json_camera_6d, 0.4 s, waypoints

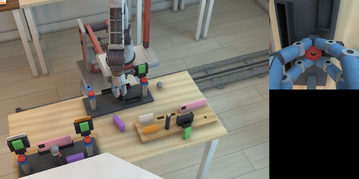R -82 18 1643, 0 67 74, 41 68 -61, 2, tips 19 -10 146, 18 8 145, -18 6 146, -18 -8 146. Base. Camera 1311, 0 -67 -74
{"arm": {"position": [-0.082, 0.018, 1.643], "rotation": [0.913, -0.300, 0.276, 0.407, 0.676, -0.614], "gripper": 0.002, "thumb": [0.019, -0.010, 0.146], "index": [0.018, 0.008, 0.145], "middle": [-0.018, 0.006, 0.146], "ring": [-0.018, -0.008, 0.146]}, "base": [0.000, 0.000, 0.000]}

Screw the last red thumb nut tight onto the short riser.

{"arm": {"position": [-0.082, 0.018, 1.643], "rotation": [0.832, 0.412, -0.370, -0.554, 0.617, -0.559], "gripper": 0.000, "thumb": [0.019, -0.001, 0.142], "index": [0.018, -0.004, 0.140], "middle": [-0.018, -0.007, 0.139], "ring": [-0.018, 0.006, 0.139]}, "base": [0.000, 0.000, 0.000]}
